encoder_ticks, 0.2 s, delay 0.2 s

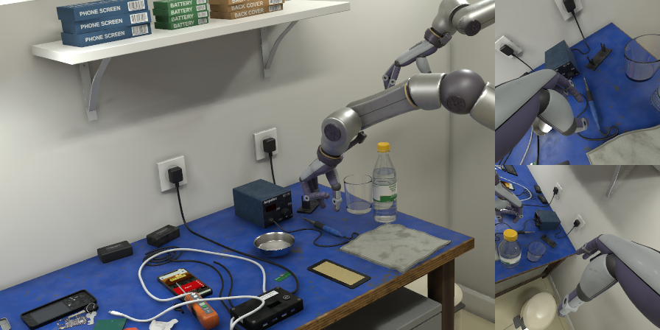R joints -22 18 100 -42 38 36, 555 -159 305, 0 0 -100, 99 14 0, 106, tips 16 -12 136, 28 115 137, 5 116 138, -18 116 134. L joints -6 54 65 -15 38 -4, 685 183 89, -17 -3 -98, -94 30 15, 14, tips 17 -25 136, 25 -76 138, 6 -36 99, -11 -31 88. Camera 69 1690 780, 46 -83 -33, -88 -46 -9
1793,2254,3189,1574,2478,2458,106,16,-12,136,28,115,137,5,116,138,-18,116,134,1974,2657,2784,1882,2479,1999,14,17,-25,136,25,-76,138,6,-36,99,-11,-31,88

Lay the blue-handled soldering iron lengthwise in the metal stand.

1793,2255,3188,1574,2478,2458,106,16,-12,136,28,115,137,5,116,138,-18,116,134,2022,2668,2711,2169,2535,1461,4,16,-28,136,25,-73,138,5,-36,99,-11,-30,89
